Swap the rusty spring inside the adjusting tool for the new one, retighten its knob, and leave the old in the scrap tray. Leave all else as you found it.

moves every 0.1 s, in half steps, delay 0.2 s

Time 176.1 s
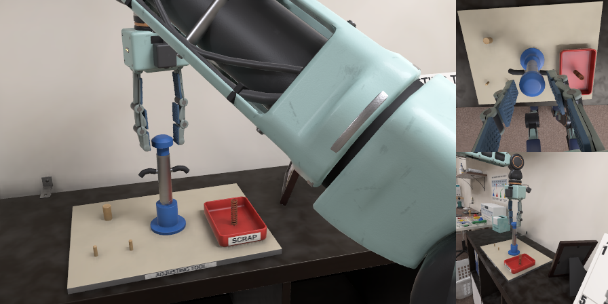C522 R469568432500600500588500548055e478492344

hold
R500494500
R500482500
R500464500
R502450499
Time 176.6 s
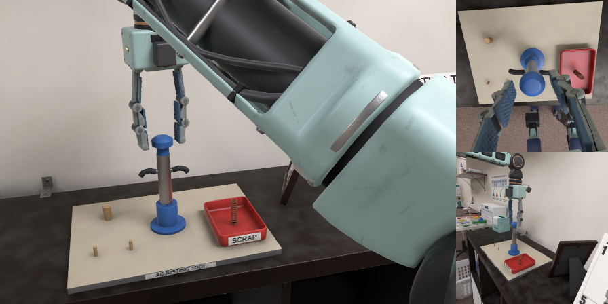C522 R469567432500600500588500548055e478492344

R503444495505502503528
R505452489515502508500
R507460481520502511500
R510464478526502512500e494440414
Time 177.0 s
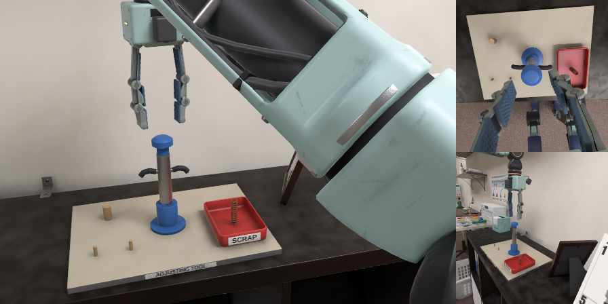C522 R470557431498600503588500547058e480488343

R512468476530502513500e500440409
R512470474530502513500
R514472475530502513500
R512472476530502513500
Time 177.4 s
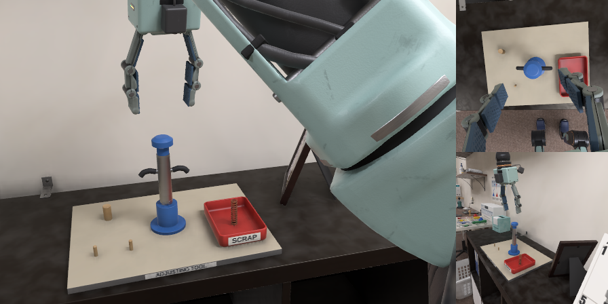C522 R472549426488596524589500546083e480474325

R512472476528502513500
R512472476525502514500
R512476478524502512500
R509480482520502511500
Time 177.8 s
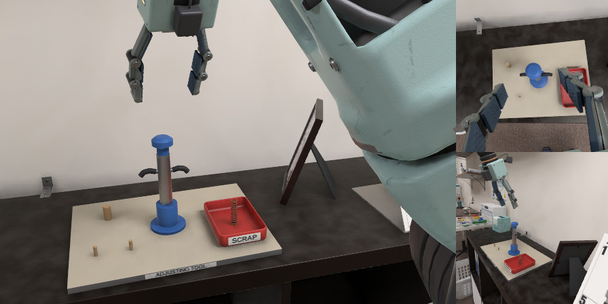C522 R474542421478587545589499545083e487462306

R505486487515502508500
R506492493509502504500
hold
R500498498502500500500
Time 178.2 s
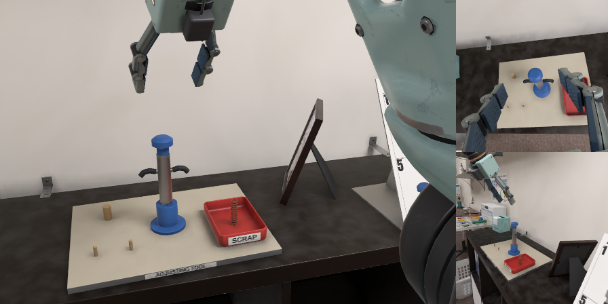C522 R476538418472578557590500544083e499454296

hold
hold
hold
hold
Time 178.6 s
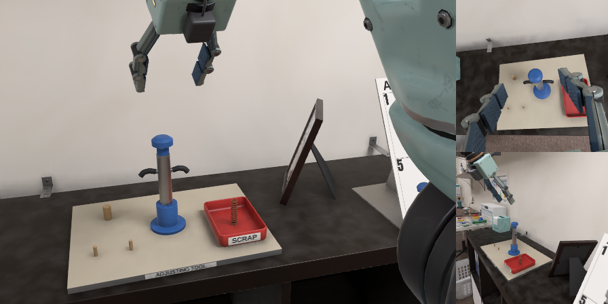C522 R476538417472576558590500543083e501453295

hold
R500502502
hold
hold
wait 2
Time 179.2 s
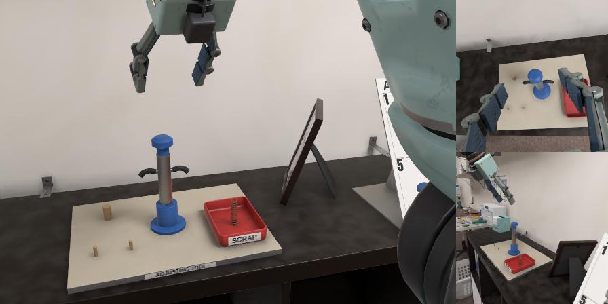C522 R476538418472577558590500543083e501453295

hold
hold
hold
hold
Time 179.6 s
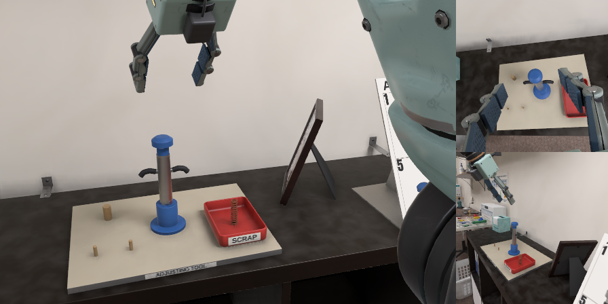C522 R476538418472577558590500543083e501453295

hold
hold
hold
hold
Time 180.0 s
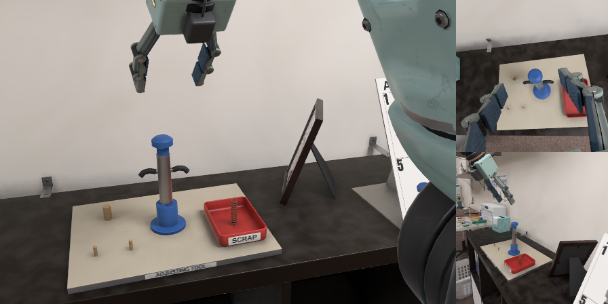C522 R476538418472577558590500543083e501453295

done
